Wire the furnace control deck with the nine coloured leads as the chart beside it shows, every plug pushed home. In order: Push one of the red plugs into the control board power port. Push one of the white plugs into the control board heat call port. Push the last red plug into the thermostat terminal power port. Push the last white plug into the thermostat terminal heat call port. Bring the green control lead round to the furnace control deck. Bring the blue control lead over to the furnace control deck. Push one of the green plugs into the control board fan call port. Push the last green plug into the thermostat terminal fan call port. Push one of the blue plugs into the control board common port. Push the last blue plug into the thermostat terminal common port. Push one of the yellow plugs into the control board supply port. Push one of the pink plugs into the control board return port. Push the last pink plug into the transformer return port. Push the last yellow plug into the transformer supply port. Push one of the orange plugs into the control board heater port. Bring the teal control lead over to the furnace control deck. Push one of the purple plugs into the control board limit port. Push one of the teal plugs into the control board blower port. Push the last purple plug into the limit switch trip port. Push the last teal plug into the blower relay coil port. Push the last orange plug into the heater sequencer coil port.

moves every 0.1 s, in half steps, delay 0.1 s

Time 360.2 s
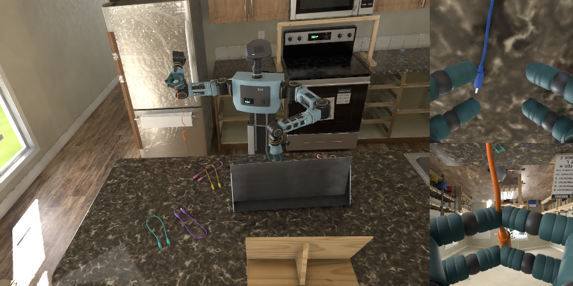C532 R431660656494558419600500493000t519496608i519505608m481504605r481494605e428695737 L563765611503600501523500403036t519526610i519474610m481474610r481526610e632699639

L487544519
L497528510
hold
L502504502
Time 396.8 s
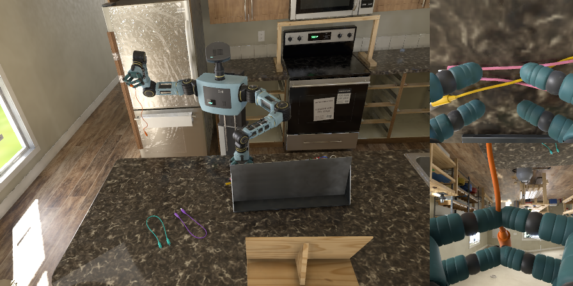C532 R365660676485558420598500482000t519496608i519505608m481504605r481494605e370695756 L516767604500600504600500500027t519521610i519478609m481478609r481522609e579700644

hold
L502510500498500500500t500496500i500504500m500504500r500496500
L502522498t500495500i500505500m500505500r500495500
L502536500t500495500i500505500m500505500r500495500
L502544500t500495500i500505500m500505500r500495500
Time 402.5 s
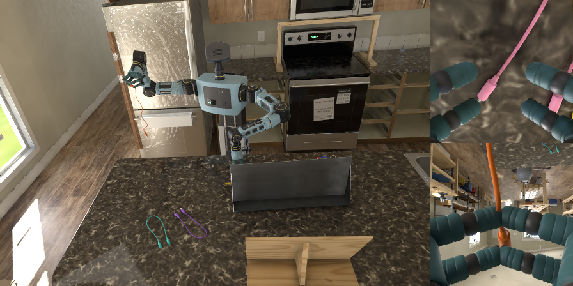C532 R365660676485558420598500482000t519496608i519505608m481504605r481494605e370695757 L511773616504600501504501400035t519525610i519475610m481474610r481526611e578701644

L492500502500580500500t500501500i500499500m500499500
L494500502500560500500
L496500502500536500500r500501500
hold
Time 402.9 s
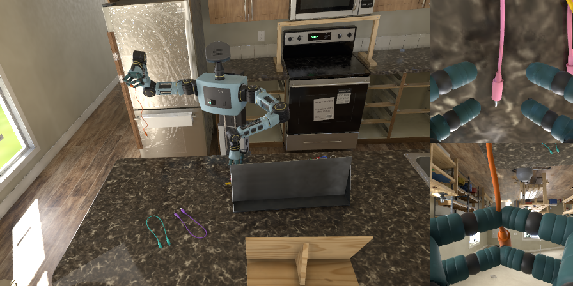C532 R365660676485558420598500482000t519496608i519505608m481504605r481494605e370695757 L509773616504600499461501408036t519526610i519474610m481474610r481525611e577701643

hold
hold
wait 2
L502520504498500502500t500496499i500504499m500504499r500496499
L500540506
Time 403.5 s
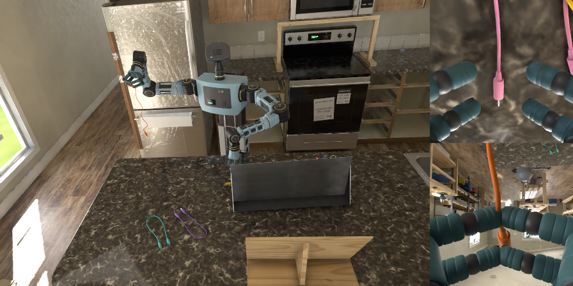C532 R365660676485558420598500482000t519496608i519505608m481504605r481494605e370695757 L509773616504600499457501410036t519526610i519474610m481474610r481526611e577701643

L500554508
L500554506t500494499i500506499m500506499r500496499
L500546504r500494499
L502534504t500495500i500505500m500505500
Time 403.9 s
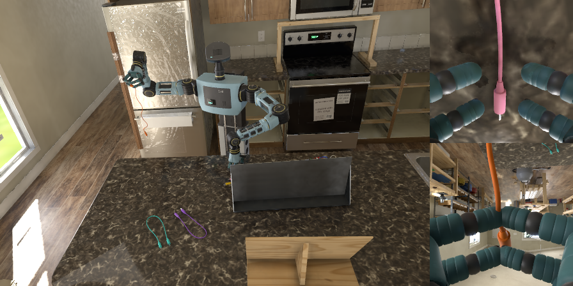C532 R365660676485558420598500482000t519496608i519505608m481504605r481494605e370695757 L509780616503600499456500410027t519521609i519478609m481478609r481522610e576704643

L502520504t500495500i500505500m500505500r500495500
Lt500495500i500505500m500504501r500496501
Lt500495500i500505500m500504501r500496501
Lt500495501i500504501m500503502r500497502
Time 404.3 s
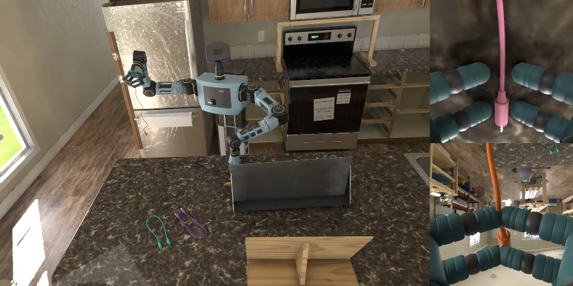C532 R365660677485558420598500482000t519496608i519505608m481504605r481494605e370695757 L508783617502600498456499410014t519515609i519484608m481485607r481516608e576705643

Lt500496501i500504501m500503502r500497502
Lt500496501i500504501m500498502r500499502
Lt500496501i500504501r500502502
Lt500496501i500504501
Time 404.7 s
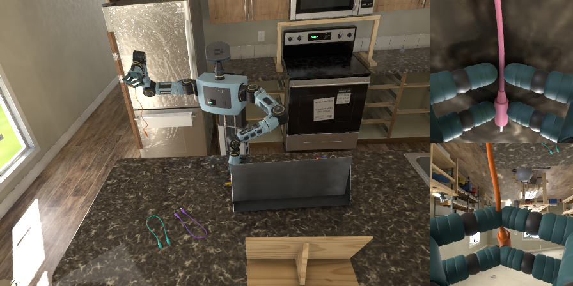C532 R365660677485558420598500482000t519496608i519505608m481504605r481494605e370695756 L508783616502600498456499410003t519509608i519490608m481488607r481512607e576705642

Lt500496501i500504501
Lt500496501i500504501
Lt500499500i500501500m500499501r500501501
Lt500495496i500509494m500508496r500492496
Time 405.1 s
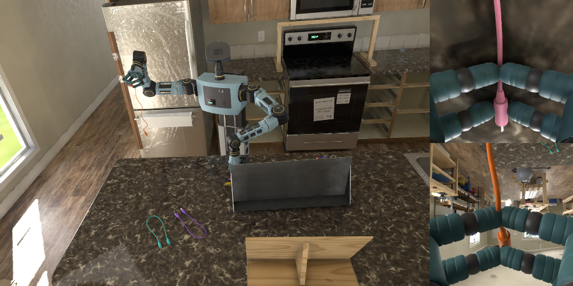C532 R365660677485558420598500482000t519496608i519505608m481504605r481494605e370695756 L508783617503600498457499410000t519505609i519492609m481487607r481513608e576705642

Lt500490491i500516486m500516489r500484489
Lt500487487i500520480m500519483r500481483
Li500519482m500518485r500482485
Lt500488489
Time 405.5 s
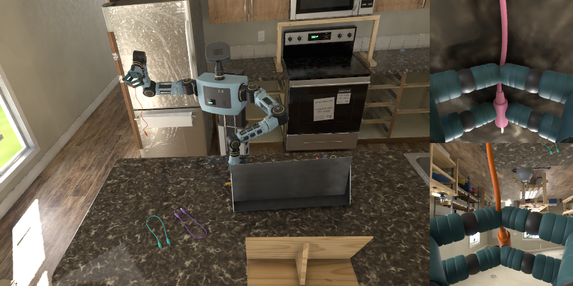C532 R365660677485558420598500482000t519496608i519505608m481504605r481494605e370695756 L508783616503600498456499410000t519505607i519494607m481489606r481510606e576705642

hold
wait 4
L504502500
L500494502
L490480502500496500500
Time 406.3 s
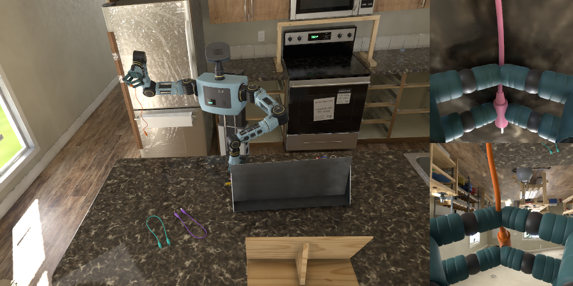C532 R365660677485558420598500482000t519496608i519505608m481504605r481494605e370695756 L508783617502600498457500410000t519504607i519494607m481490605r481510605e576705642

L476468504500490500500m500517486
L456456505500482502500e468484483
L438454507502478502500t500488490
L426456508502476502500
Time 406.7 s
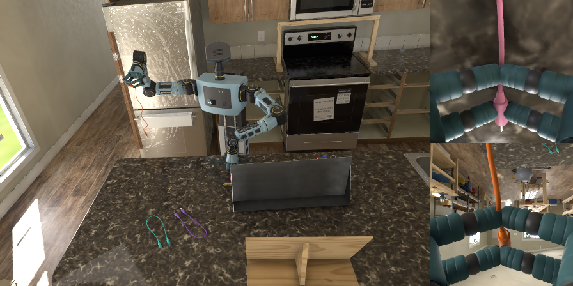C532 R365660676485558420598500482000t519496608i519505608m481504605r481494605e370695756 L504779617502600499462500407000t519504607i519494607m481490606r481510606e574704641

L418460508502476502500
L412466506500478504500
L412472506500482502500
L410476506500486502500
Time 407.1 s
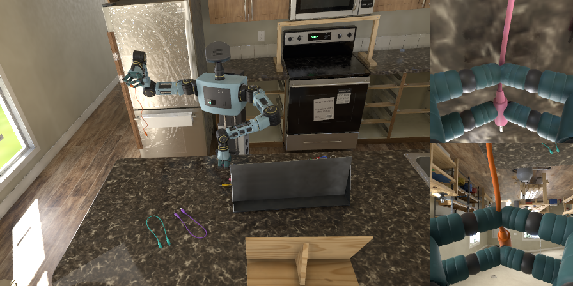C532 R365660676485558420598500482000t519496608i519505608m481504605r481494605e370695756 L490772618501600500474500403000t519505608i519494608m481490607r481510606e564702638

L408478506500488502500
L408478506500488502500
L408478506500488502500e412496494
L408478508498488500500e406490498
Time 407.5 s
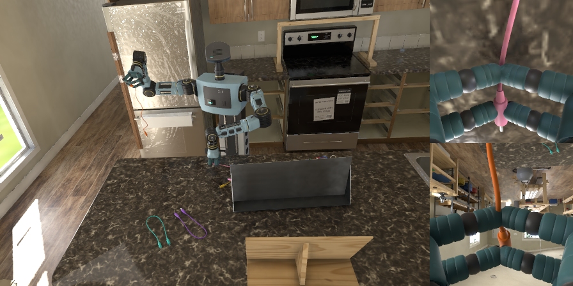C532 R365660676485558420598500482000t519496608i519505608m481504605r481494605e370695756 L476769618501600500481501402000t519505608i519494608m481490607r481509606e551703635

L408480506498490502500
L408480506498490502500
L408478506498490502500
L408478506498488502500
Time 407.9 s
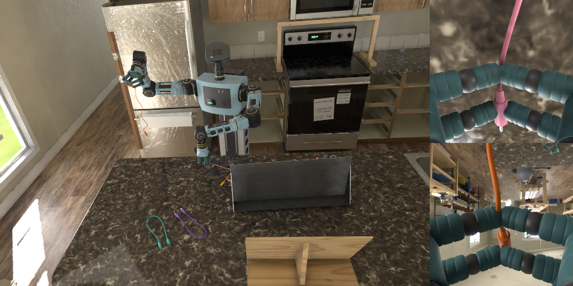C532 R364660677485558420598500482000t519496608i519505608m481504605r481494605e370695757 L460766619501600500487500401000t519505608i519494608m481490607r481509606e536701635

L408478506500488502500
L408480506500488502500
L410480506498490502500
L414480506498490502500
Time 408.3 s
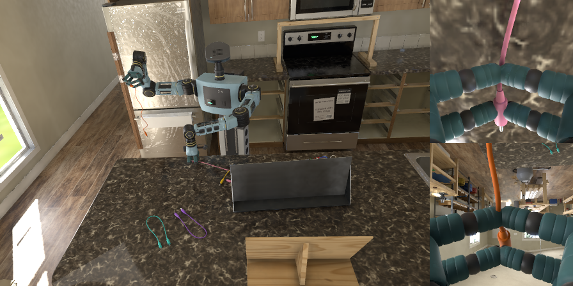C532 R364660676485558420598500482000t519496608i519505608m481504605r481494605e370695756 L445763620501600501494501400000t519505608i519494608m481490607r481509606e521701639

L422482504498490502500
L440486505m500518484
L458490503498494500500
L476492504
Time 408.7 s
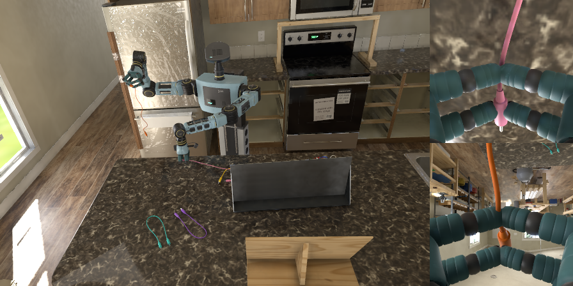C532 R364660677485558420598500482000t519496608i519505608m481504605r481494605e370695756 L433760620501600501499501400000t519505608i519494608m481490607r481509606e505701647

hold
hold
hold
hold
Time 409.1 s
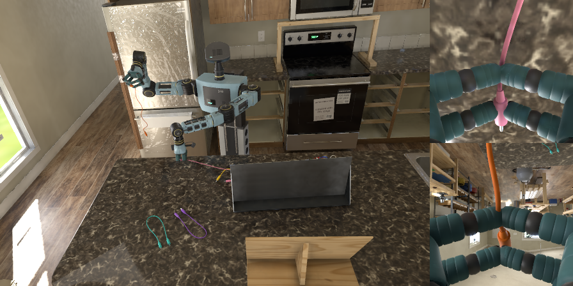C532 R365660676485558420598500482000t519496608i519505608m481504605r481494605e370695756 L430759620501600500500500400000t519505608i519494608m481490607r481510607e501700650

hold
hold
hold
L508500502
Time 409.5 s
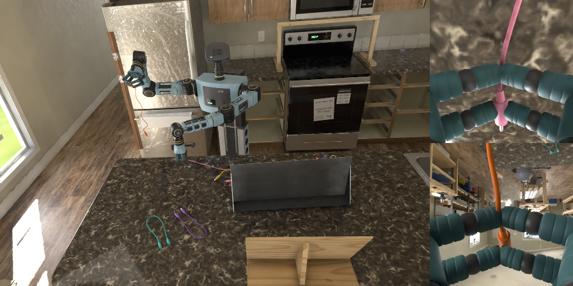C532 R364660677485558420598500482000t519496608i519505608m481504605r481494605e370695756 L430759620501600500500500400000t519505608i519494608m481490607r481510607e501700650

hold
hold
hold
hold
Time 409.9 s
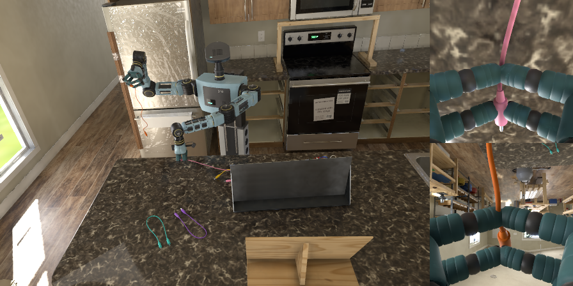C532 R365660676485558420598500482000t519496608i519505608m481504605r481494605e370695756 L431760620501600500500500400000t519505608i519494608m481490607r481510607e501700650

hold
hold
hold
hold
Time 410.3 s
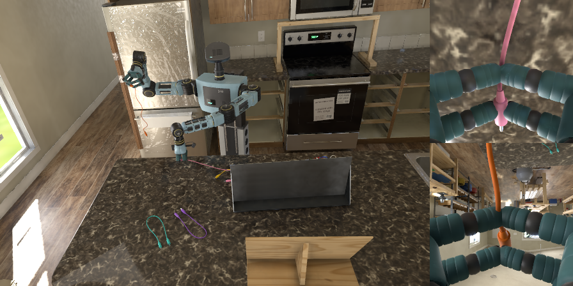C532 R364660677485558420598500482000t519496608i519505608m481504605r481494605e370695756 L431760620501600500500500400000t519505608i519494608m481490607r481510607e501700650

L504488502500498504500
L502474502500496506500
L502452502500494510500
L502434502500492512500t500487488e524468480
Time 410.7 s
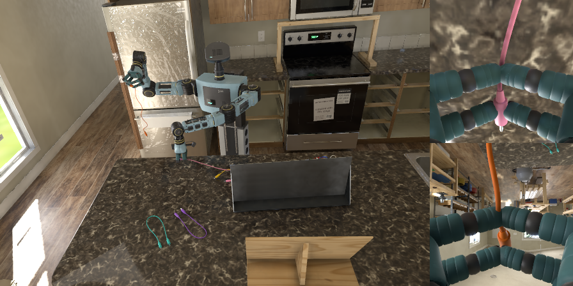C532 R364660676485558420598500482000t519496608i519505608m481504605r481494605e370695756 L430757620499600500501500400000t519505608i519494608m481490607r481510607e502700649

L500416504500490516500e528462479
Re500500498 L498406504500488520500e530458479
L498400502500486520500e530456483
L498398502500486522500
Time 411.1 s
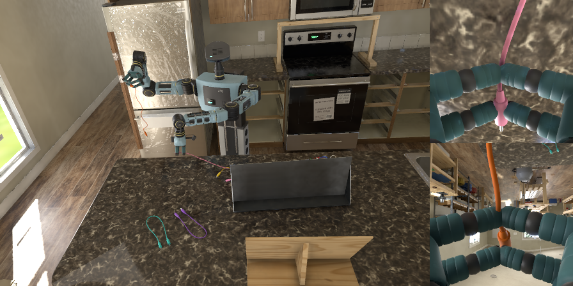C532 R365660677485558420598500482000t519496608i519505608m481504605r481494605e370695757 L429745621490599499507499400000t519505608i519494608m481490607r481510607e508694645

L498396502500486522500
L498396504498486522500
L500394504498486524500
L502396504498484524500
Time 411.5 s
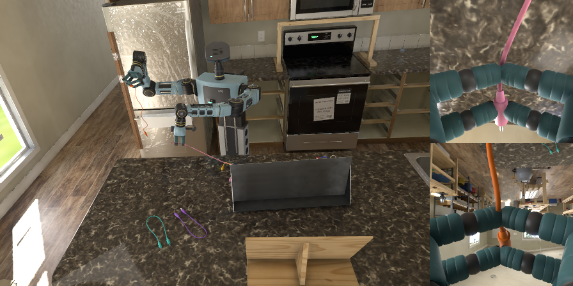C532 R365660676485558420598500482000t519496608i519505608m481504605r481494605e370695757 L428728621478598496515500401000t519505608i519494608m481490607r481510607e513688643

L504398502495484528500e536464491
L504398502493484530500e540466491
L506400502493484530500e542466493
L506398502493484532500
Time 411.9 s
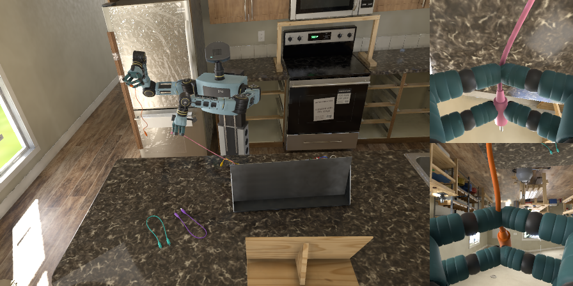C532 R365660676485558420598500482000t519496608i519505608m481504605r481494605e370695757 L428712621464593491523500403000t519505608i519494607m481490607r481510607e519682641

L508400502491484532500
L508398502491484532500
L508398502489484532500
L506398502489484530500
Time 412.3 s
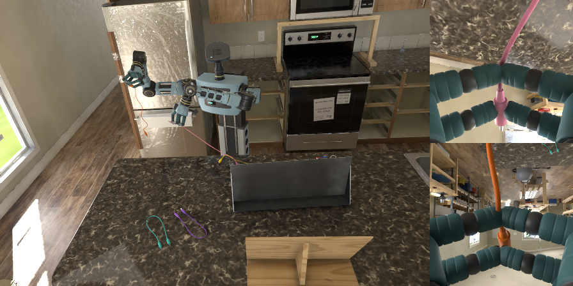C532 R365660676485558420598500482000t519496608i519505608m481504605r481494605e370695757 L428695621450585483532500405000t519505608i519494607m481490607r481510607e526677640

L506398502487484530500
L506398502487484530500e524468506
L506398500487484532500e524466508
L506398500487484530500
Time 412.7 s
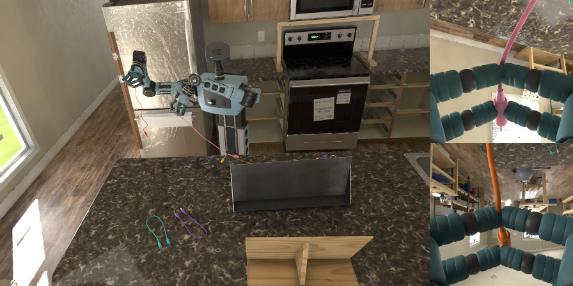C532 R364660676485558420598500482000t519496608i519505608m481504605r481494605e370695757 L428679620439574473541500409000t519505608i519494607m481490607r481510607e530673640

L508404500487486528500
L508412500487486526500
L506428500490488522500
L504448500492492516500
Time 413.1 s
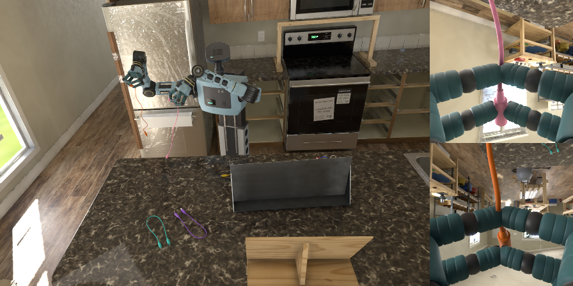C532 R365660677485558420598500482000t519496608i519505608m481504605r481494605e370695756 L429664620431562463548500412000t519505608i519494607m481490607r481510607e533668642

L504468500
hold
hold
L504498502498500502500
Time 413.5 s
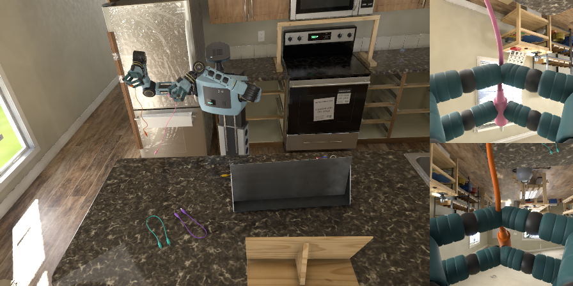C532 R364660677485558420598500482000t519496608i519505608m481504605r481494605e370695756 L429659620429558459550500414000t519505608i519494607m481490607r481510607e534666643

hold
hold
hold
L504498502
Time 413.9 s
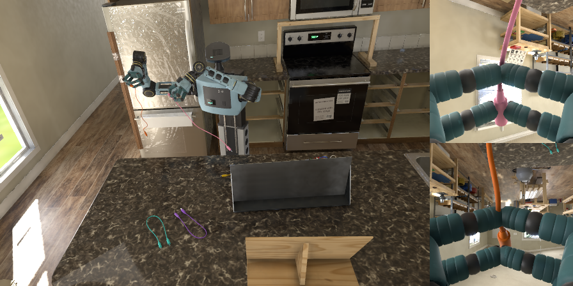C532 R365660676485558420598500482000t519496608i519505608m481504605r481494605e370695756 L429659620429557459550500414000t519505608i519494607m481490607r481510607e534666642

hold
hold
hold
hold
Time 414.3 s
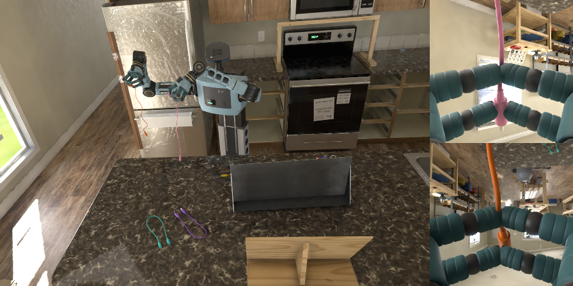C532 R364660676485558420598500482000t519496608i519505608m481504605r481494605e370695756 L429659620429557459550500414000t519505608i519494607m481490607r481510607e534666642

hold
hold
hold
hold
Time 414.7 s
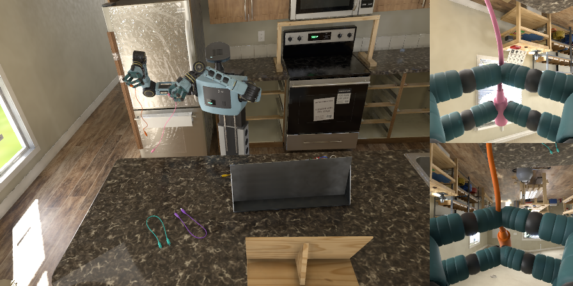C532 R365660677485558420598500482000t519496608i519505608m481504605r481494605e370695756 L429658620429557459550500414000t519505608i519494607m481490607r481510607e534666642

hold
hold
hold
hold
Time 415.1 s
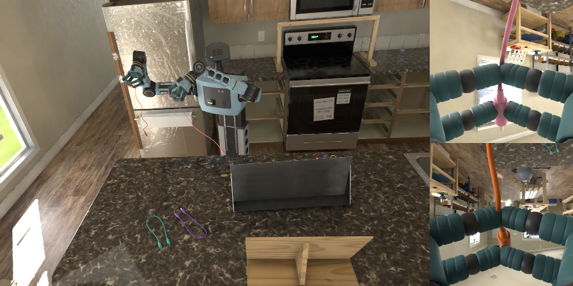C532 R365660676485558420598500482000t519496608i519505608m481504605r481494605e370695756 L429658620429557459550500414000t519505608i519494607m481490607r481510607e534666642

hold
hold
hold
hold
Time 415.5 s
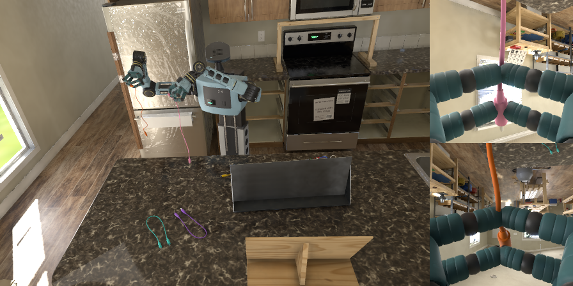C532 R364660676485558420598500482000t519496608i519505608m481504605r481494605e370695756 L429659620429557459550500414000t519505608i519494607m481490607r481510607e534666642

hold
hold
hold
hold
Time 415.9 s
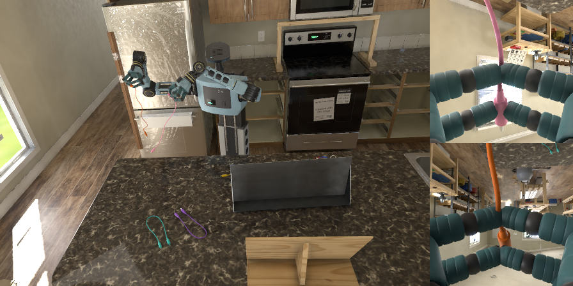C532 R365660677485558420598500482000t519496608i519505608m481504605r481494605e370695756 L429659620429557459550500414000t519505608i519494607m481490607r481510607e534666642

hold
hold
hold
hold
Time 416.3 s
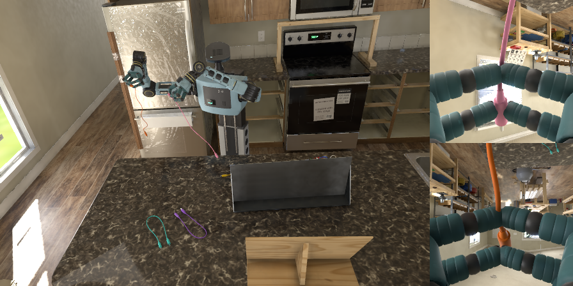C532 R365660676485558420598500482000t519496608i519505608m481504605r481494605e370695756 L429659620429557459550500414000t519505608i519494607m481490607r481510607e534666642

hold
hold
hold
hold
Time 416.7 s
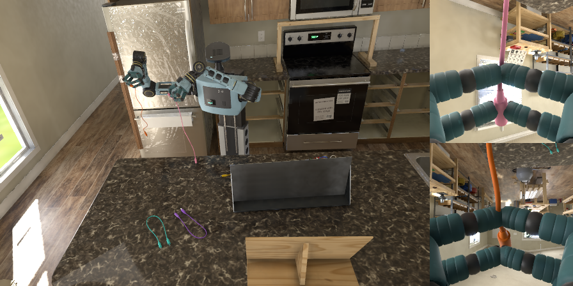C532 R365660676485558420598500482000t519496608i519505608m481504605r481494605e370695756 L429658620429557459550500414000t519505608i519494607m481490607r481510607e534666642

hold
hold
hold
hold
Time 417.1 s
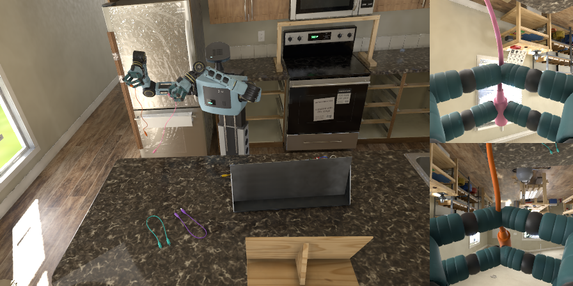C532 R364660677485558420598500482000t519496608i519505608m481504605r481494605e370695756 L429659620429557459550500414000t519505608i519494607m481490607r481510607e534666642

hold
hold
hold
hold
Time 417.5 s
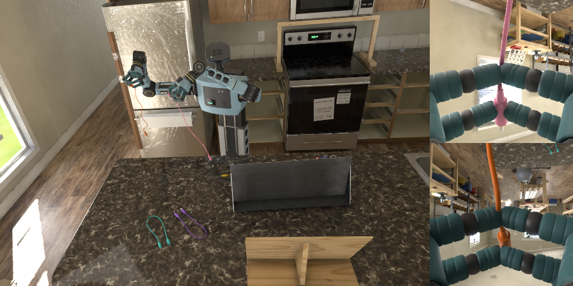C532 R365660676485558420598500482000t519496608i519505608m481504605r481494605e370695756 L429659620429557459550500414000t519505608i519494607m481490607r481510607e534666642

hold
hold
hold
hold
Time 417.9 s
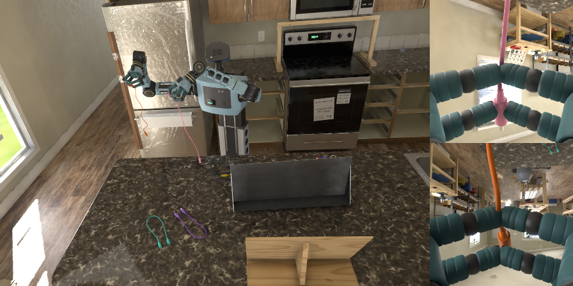C532 R365660676485558420598500482000t519496608i519505608m481504605r481494605e370695756 L429658620429557459550500414000t519505608i519494607m481490607r481510607e534666642

hold
hold
hold
hold
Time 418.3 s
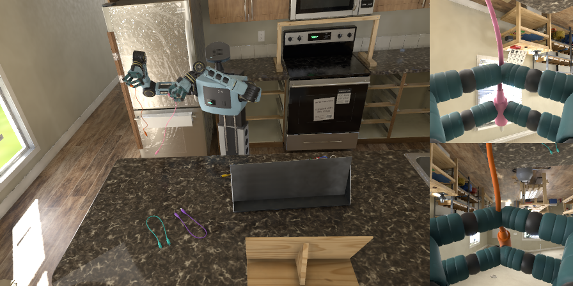C532 R364660677485558420598500482000t519496608i519505608m481504605r481494605e370695756 L429659620429557459550500414000t519505608i519494607m481490607r481510607e534666642

hold
hold
hold
hold
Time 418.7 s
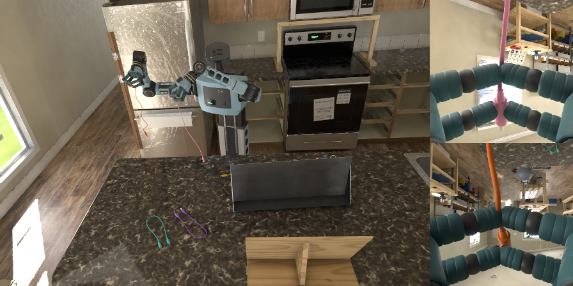C532 R365660676485558420598500482000t519496608i519505608m481504605r481494605e370695756 L429659620429557459550500414000t519505608i519494607m481490607r481510607e534666642

hold
hold
hold
hold
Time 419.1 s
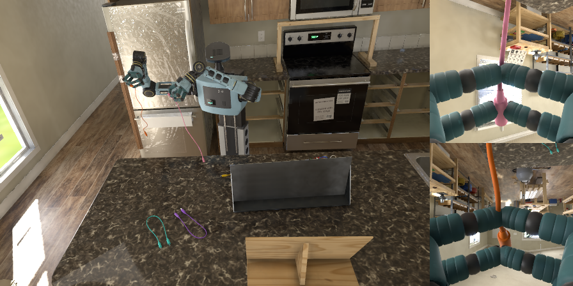C532 R365660676485558420598500482000t519496608i519505608m481504605r481494605e370695756 L429658620429557459550500414000t519505608i519494607m481490607r481510607e534666642

hold
hold
hold
hold
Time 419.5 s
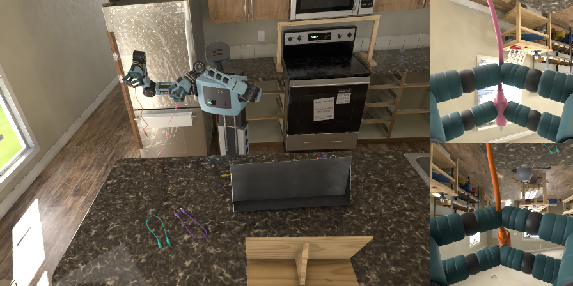C532 R364660677485558420598500482000t519496608i519505608m481504605r481494605e370695756 L429659620429557459550500414000t519505608i519494607m481490607r481510607e534666642

hold
hold
hold
hold
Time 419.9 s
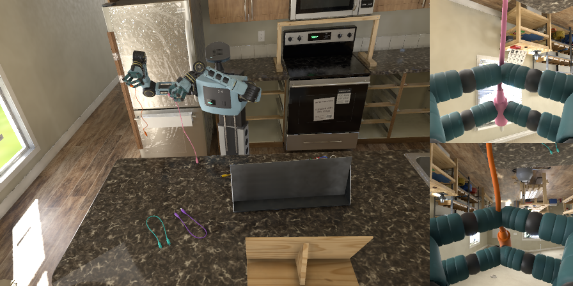C532 R365660676485558420598500482000t519496608i519505608m481504605r481494605e370695756 L429659620429557459550500414000t519505608i519494607m481490607r481510607e534666642

Li500518483
hold
hold
hold
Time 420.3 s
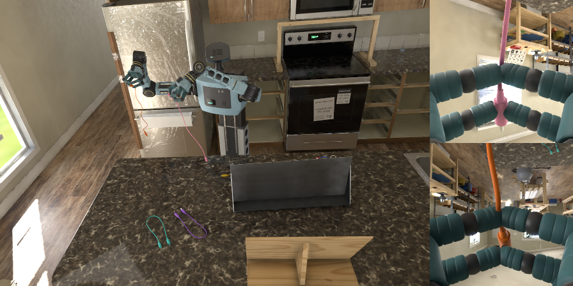C532 R365660676485558420598500482000t519496608i519505608m481504605r481494605e370695756 L429658620429557459550500414000t519505608i519494607m481490607r481510607e534666642

hold
hold
hold
hold
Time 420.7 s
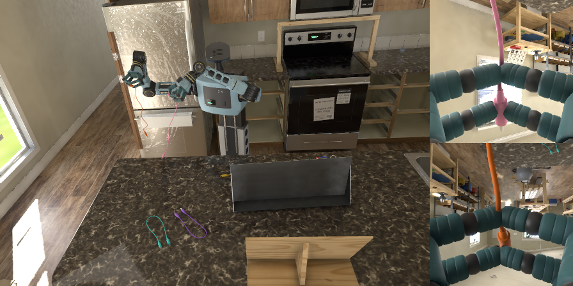C532 R364660676485558420598500482000t519496608i519505608m481504605r481494605e370695756 L429658620429557459550500414000t519505608i519494607m481490607r481510607e534666642

hold
hold
hold
hold
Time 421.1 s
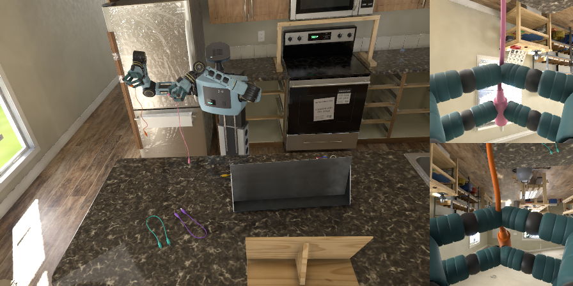C532 R365660676485558420598500482000t519496608i519505608m481504605r481494605e370695756 L429659620429557459550500414000t519505608i519494607m481490607r481510607e534666642

hold
hold
hold
hold
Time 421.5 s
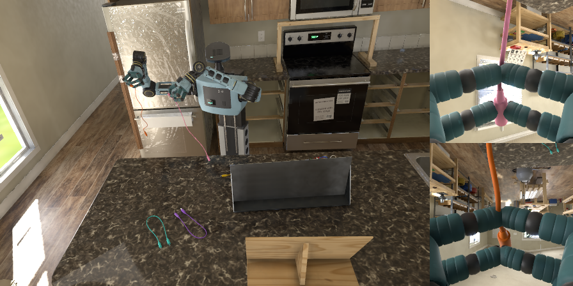C532 R365660676485558420598500482000t519496608i519505608m481504605r481494605e370695756 L429658620429557459550500414000t519505608i519494607m481490607r481510607e534666642

hold
hold
hold
hold
